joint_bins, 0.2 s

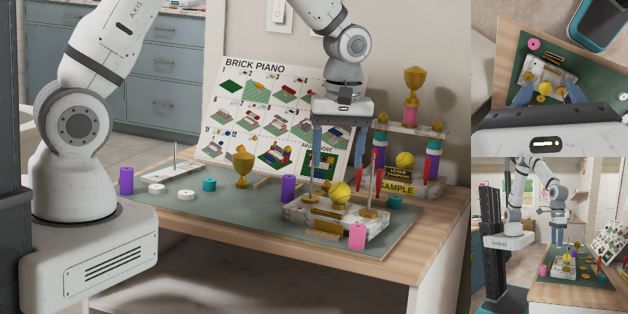R joints 34 25 109 0 46 -69, 472 -277 151, 1 0 -100, -57 82 -1, 67. Torso joints 485. Base. Camera -814 -917 568, 79 54 -28, 57 -82 5

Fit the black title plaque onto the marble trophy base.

131 131 134 128 119 155 156 128 128 128 128
